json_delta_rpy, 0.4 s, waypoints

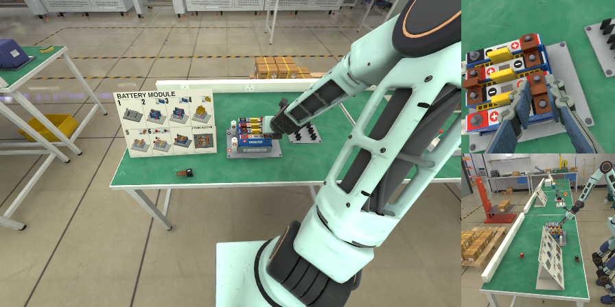R 564 -59 938, 65 -3 -76, -2 -100 1, 23. Base. Camera -5 132 1489, 62 -3 -78, -4 -100 0

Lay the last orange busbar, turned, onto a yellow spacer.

{"arm": {"position": {"x": 0.0, "y": 0.0, "z": -2.5}, "grip": 0.27}, "base": {"forward": 0.1, "left": -0.1, "turn_left": 0.0}}
